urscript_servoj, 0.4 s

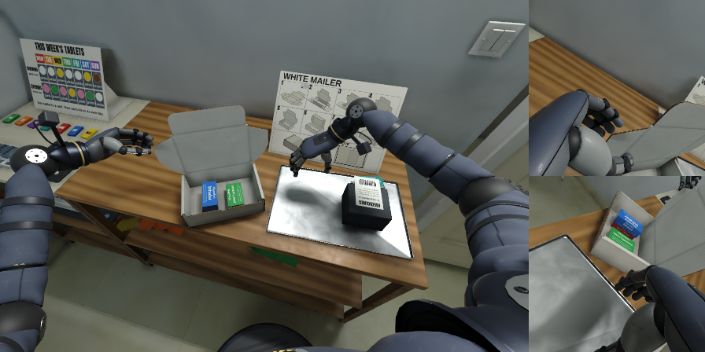R joints 48 51 -48 85 94 -75 -59, 537 -273 107, -1 -4 -100, 19 98 -4, 83, tips 15 -2 125, 21 96 126, 4 95 126, -13 96 121, -28 97 106. L joints 36 27 -9 78 79 -65 28, 652 183 215, -4 -91 -42, -100 0 9, 36, tips 15 -21 124, 21 -72 125, 4 -72 125, -12 -73 121, -28 -75 109. Torso joints 727. Base. Head -14 50. Camera 125 -19 634, 62 -16 -77, -24 -97 0
servoj([0.8345, 0.8976, -0.8292, 1.4771, 1.6436, -1.3118, -1.0321]) # right
rq_move(35) # right
set_thumb([0.015, -0.002, 0.125]) # right
set_index([0.021, 0.096, 0.126]) # right
set_middle([0.004, 0.095, 0.126]) # right
set_ring([-0.013, 0.096, 0.121]) # right
set_little([-0.028, 0.097, 0.106]) # right
servoj([0.6219, 0.4710, -0.1635, 1.3684, 1.3794, -1.1303, 0.4903]) # left
rq_move(159) # left
set_thumb([0.015, -0.021, 0.124]) # left
set_index([0.021, -0.072, 0.125]) # left
set_middle([0.004, -0.072, 0.125]) # left
set_ring([-0.012, -0.073, 0.121]) # left
set_little([-0.028, -0.075, 0.109]) # left
set_torso([0.727])
set_base([0.000, 0.000, 0.0000])
set_head([-0.2459, 0.8733])

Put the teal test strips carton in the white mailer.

servoj([0.8110, 1.0208, -0.7879, 1.3413, 1.7359, -1.3541, -1.2118]) # right
rq_move(5) # right
set_thumb([0.016, -0.009, 0.125]) # right
set_index([0.021, 0.102, 0.126]) # right
set_middle([0.004, 0.102, 0.126]) # right
set_ring([-0.013, 0.103, 0.121]) # right
set_little([-0.028, 0.102, 0.103]) # right
servoj([0.6204, 0.4698, -0.1637, 1.3655, 1.3795, -1.1286, 0.4865]) # left
set_index([0.021, -0.073, 0.125]) # left
set_torso([0.729])
set_base([0.000, 0.000, 0.0001])
set_head([-0.2449, 0.8732])
